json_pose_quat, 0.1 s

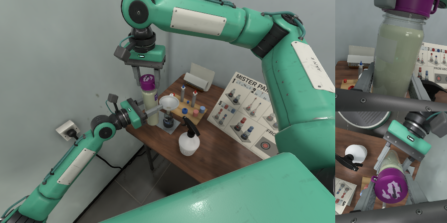R 506 -81 373, 0 0 -100, 51 86 0, 52. L 512 -100 269, 30 -95 -1, -95 -30 0, 55. Base. Head -18 49. Camera 129 -24 667, 62 -20 -76, -31 -95 0
{"right": {"position": [0.506, -0.081, 0.373], "rotation": [0.001, -0.263, -0.965, -0.001], "gripper": 0.052}, "left": {"position": [0.512, -0.100, 0.269], "rotation": [0.416, 0.573, -0.420, 0.567], "gripper": 0.055}, "base": [0.000, 0.000, 0.000], "head": [-0.319, 0.861]}

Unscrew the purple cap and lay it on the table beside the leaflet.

{"right": {"position": [0.507, -0.081, 0.374], "rotation": [0.002, -0.009, -1.000, -0.001], "gripper": 0.042}, "left": {"position": [0.513, -0.101, 0.269], "rotation": [0.416, 0.572, -0.421, 0.568], "gripper": 0.045}}
